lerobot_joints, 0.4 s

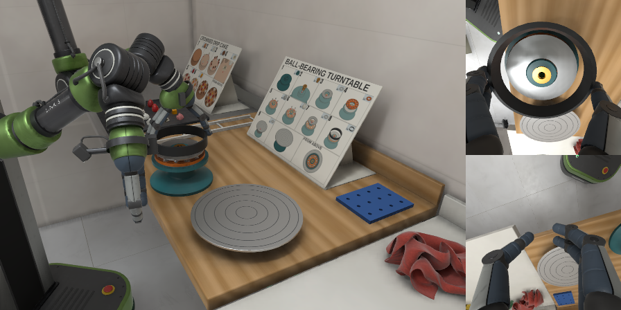R joints -1 12 111 -36 -101 -129, 533 -281 151, 0 0 -100, -42 91 0, 29, tips 0 -24 146, 12 23 147, -12 23 147. L joints -28 9 111 -36 -98 -126, 502 70 128, 0 0 -100, 79 61 0, 126, tips 0 83 141, 12 -84 141, -12 -84 141. Torso joints 662. Base. Camera 793 -778 522, -15 88 -45, 98 17 0
{"right_j1.pos": -0.6, "right_j2.pos": 11.5, "right_j3.pos": 111.0, "right_j4.pos": -36.5, "right_j5.pos": -100.8, "right_j6.pos": -128.5, "right_grip.pos": 23, "right_thumb_x.pos": 0.0, "right_thumb_y.pos": -23.9, "right_thumb_z.pos": 145.6, "right_index_x.pos": 11.5, "right_index_y.pos": 22.8, "right_index_z.pos": 146.7, "right_middle_x.pos": -11.5, "right_middle_y.pos": 22.5, "right_middle_z.pos": 146.6, "left_j1.pos": -28.0, "left_j2.pos": 8.6, "left_j3.pos": 110.5, "left_j4.pos": -36.1, "left_j5.pos": -97.8, "left_j6.pos": -126.4, "left_grip.pos": 100, "left_thumb_x.pos": 0.0, "left_thumb_y.pos": 82.7, "left_thumb_z.pos": 140.7, "left_index_x.pos": 11.5, "left_index_y.pos": -83.9, "left_index_z.pos": 140.6, "left_middle_x.pos": -11.5, "left_middle_y.pos": -83.6, "left_middle_z.pos": 141.0, "t1.pos": 661.9, "forward.pos": 0.0, "left.pos": 0.0, "turn_left.pos": 0.0}

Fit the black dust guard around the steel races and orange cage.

{"right_j1.pos": -0.6, "right_j2.pos": 11.5, "right_j3.pos": 111.0, "right_j4.pos": -36.5, "right_j5.pos": -100.8, "right_j6.pos": -128.5, "right_grip.pos": 23, "right_thumb_x.pos": 0.0, "right_thumb_y.pos": -24.0, "right_thumb_z.pos": 145.6, "right_index_x.pos": 11.5, "right_index_y.pos": 22.9, "right_index_z.pos": 146.7, "right_middle_x.pos": -11.5, "right_middle_y.pos": 22.7, "right_middle_z.pos": 146.5, "left_j1.pos": -28.0, "left_j2.pos": 8.1, "left_j3.pos": 109.5, "left_j4.pos": -35.9, "left_j5.pos": -96.6, "left_j6.pos": -125.5, "left_grip.pos": 100, "left_thumb_x.pos": 0.0, "left_thumb_y.pos": 71.5, "left_thumb_z.pos": 145.2, "left_index_x.pos": 11.5, "left_index_y.pos": -75.6, "left_index_z.pos": 144.6, "left_middle_x.pos": -11.5, "left_middle_y.pos": -72.8, "left_middle_z.pos": 146.0, "t1.pos": 661.9, "forward.pos": 0.0, "left.pos": 0.1, "turn_left.pos": 0.0}
